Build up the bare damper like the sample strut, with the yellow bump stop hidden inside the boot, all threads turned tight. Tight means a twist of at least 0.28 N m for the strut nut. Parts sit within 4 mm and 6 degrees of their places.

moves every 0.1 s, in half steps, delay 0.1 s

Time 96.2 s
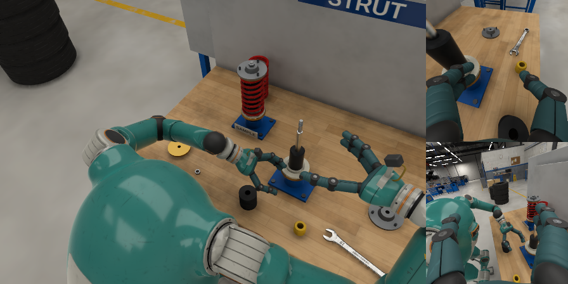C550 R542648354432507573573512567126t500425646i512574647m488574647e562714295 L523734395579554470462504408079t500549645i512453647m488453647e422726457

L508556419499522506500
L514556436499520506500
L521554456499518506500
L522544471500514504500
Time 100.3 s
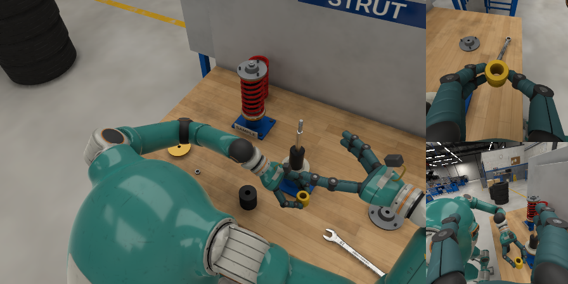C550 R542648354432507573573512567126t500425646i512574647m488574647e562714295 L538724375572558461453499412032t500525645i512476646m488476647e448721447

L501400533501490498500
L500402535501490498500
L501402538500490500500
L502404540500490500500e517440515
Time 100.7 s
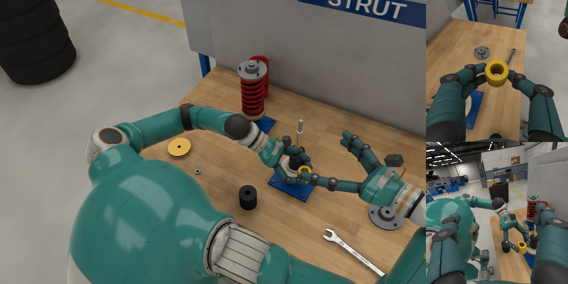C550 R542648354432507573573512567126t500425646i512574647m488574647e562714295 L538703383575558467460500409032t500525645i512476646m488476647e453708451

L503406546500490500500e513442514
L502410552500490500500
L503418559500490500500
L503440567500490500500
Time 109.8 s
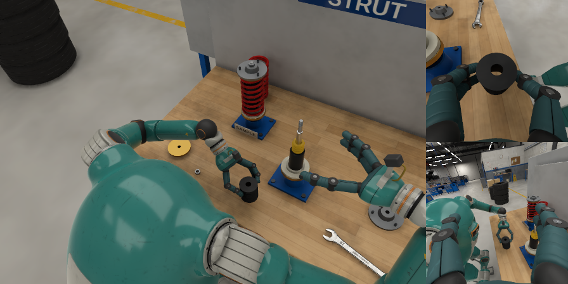C550 R542648354432507573573512567126t500425646i512574647m488574647e562714295 L500742399552562441425500434055t500536645i512464646m488464646e403729458

L519398507500484500500
L521398508498482499500
L523398509498480499500e559456518
L526398511500482500500
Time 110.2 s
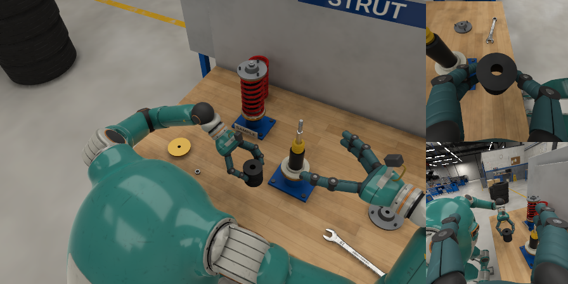C550 R542648354432507573573512567126t500425646i512574647m488574647e562714295 L504720401559562449435500424055t500536645i512464646m488464646e413720464

L531400511500482500500
L532402512500482500500
L534402513500482500500
L537404517501482498500
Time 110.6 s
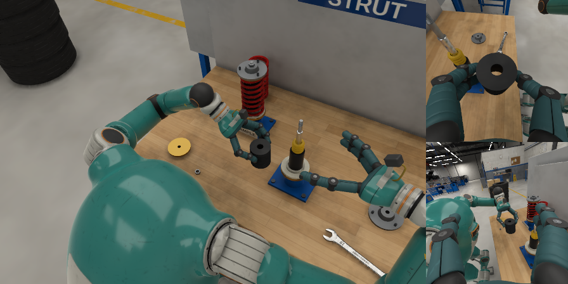C550 R542648354432507573573512567126t500425646i512574647m488574647e562714295 L510698403566562457445500416055t500536645i512464646m488464646e426707467

L539406516499482497500
L545410519498480499500
L552418521500480500500
L558440524500482500500
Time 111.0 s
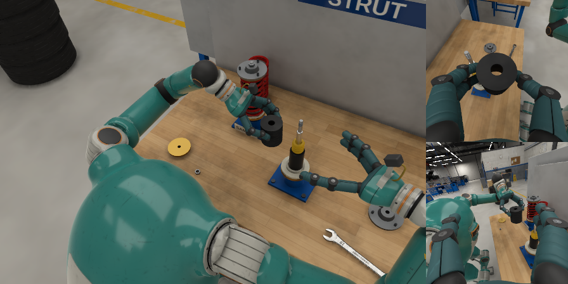C550 R542648354432507573573512567126t500425646i512574647m488574647e562714295 L519678407571562467458500409055t500536645i512464646m488464646e438690468

L561464526501484498500
L564484530501486498500
L561498526500488500500
L551504523500488500500
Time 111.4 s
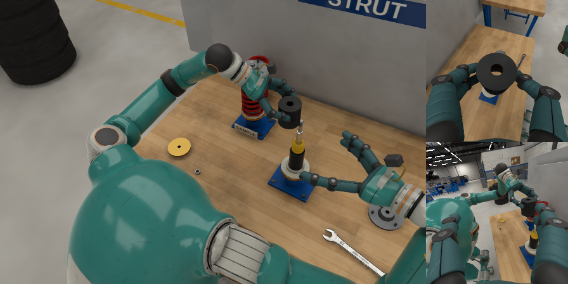C550 R542648354432507573573512567126t500425646i512574647m488574647e562714295 L533669413575562476469500405055t500536645i512464646m488464646e446681465

L537506517501492498500e516504488
L520504509
hold
hold
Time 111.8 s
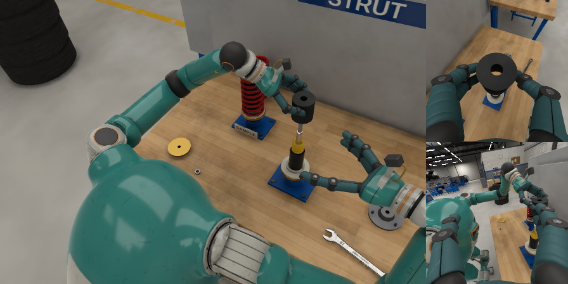C550 R542648354432507573573512567126t500425646i512574647m488574647e562714295 L541670417576562480474500403055t500536645i512464646m488464646e450680462

L498498499500498500500
hold
L500500500
L500502500
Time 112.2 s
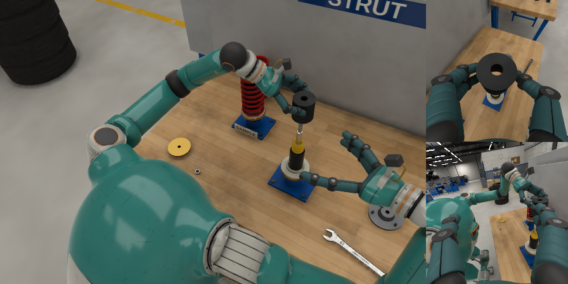C550 R542648354432507573573512567126t500425646i512574647m488574647e562714295 L541670417576562480475500403055t500536645i512464646m488464646e450680462

L500512500499500502500
L498526499500500504500
L498540499
L498550499499500502500
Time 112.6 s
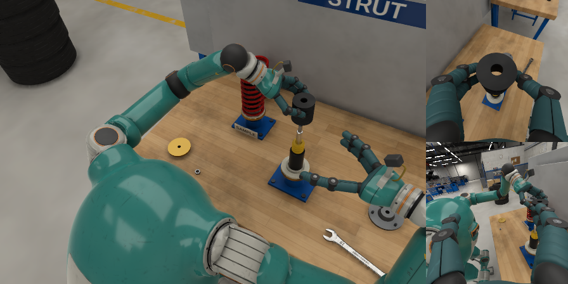C550 R542648354432507573573512567126t500425646i512574647m488574647e562714295 L541673417575563480475500403055t500536645i512464646m488464646e449682463

L500554500
L500554500
L500554500
L500554500
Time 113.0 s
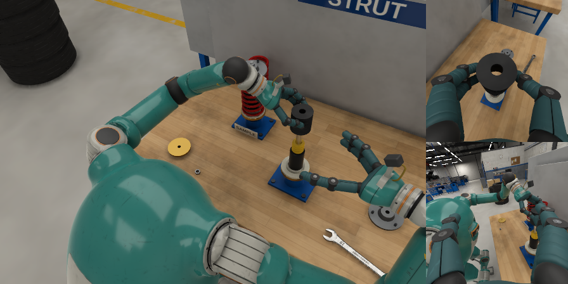C550 R542648354432507573573512567126t500425646i512574647m488574647e562714295 L541684417575563480475499403055t500536645i512464646m488464646e447689463

L500552500
L500552500
L500552500
L500554500e487540495
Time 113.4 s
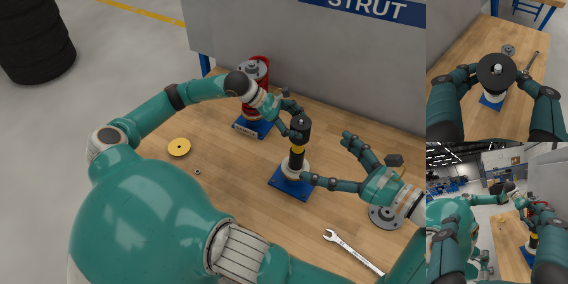C550 R542648354432507573573512567126t500425646i512574647m488574647e562714295 L541695417575563480475499403055t500536645i512464646m488464646e444696463

L500554500e488540493
L500554500
L501552503
L501548503
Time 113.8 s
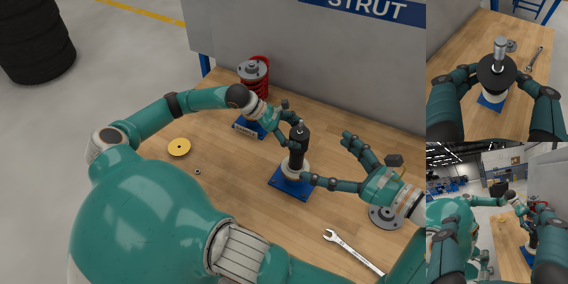C550 R542648354432507573573512567126t500425646i512574647m488574647e562714295 L541707416575563480475499403055t500536645i512464646m488464646e441705462

L501538503
L499530502
L500516500
hold
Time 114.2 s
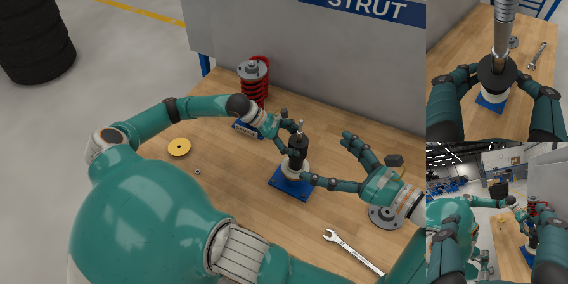C550 R542648354432507573573512567126t500425646i512574647m488574647e562714295 L541715416575563480475499403055t500536645i512465646m488464646e438709461

hold
Lt500491498i500506499m500506499
L501504503t500501500i500501500m500501500
Lt500502500i500499500m500499500
Lt500502500i500497500m500497500
L500502500t500502500i500496500m500495500
